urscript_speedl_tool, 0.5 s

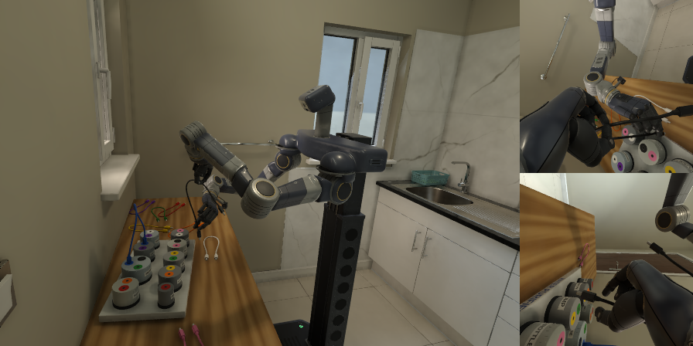R -210 512 1046, -51 61 -61, 64 -21 -74, 10, tips 15 29 124, 15 64 125, 6 44 74, -10 40 66, -22 39 59. L -202 335 1039, -24 97 9, -33 0 -95, 0, tips 18 -40 107, 19 -53 109, 7 -45 63, -10 -43 56, -22 -42 51. Base. Camera 1504, 2 26 97, 100 -6 0

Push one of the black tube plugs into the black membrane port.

speedl(in_tool([0.000, 0.000, 0.000, 0.00, 0.00, 0.00]), a=5) # right
rq_move(253) # right
set_thumb([0.000, 0.008, 0.000]) # right
set_index([0.003, -0.015, 0.000]) # right
set_middle([0.000, 0.000, 0.000]) # right
set_ring([0.000, 0.000, 0.000]) # right
set_little([0.000, 0.000, 0.000]) # right
speedl(in_tool([0.000, 0.000, 0.000, 0.00, 0.00, 0.00]), a=5) # left
rq_move(254) # left
set_thumb([0.000, 0.000, 0.000]) # left
set_index([0.000, 0.000, 0.000]) # left
set_middle([0.000, 0.000, 0.000]) # left
set_ring([0.000, 0.000, 0.000]) # left
set_little([0.000, 0.000, 0.000]) # left
set_base([0.000, 0.000, 0.000])
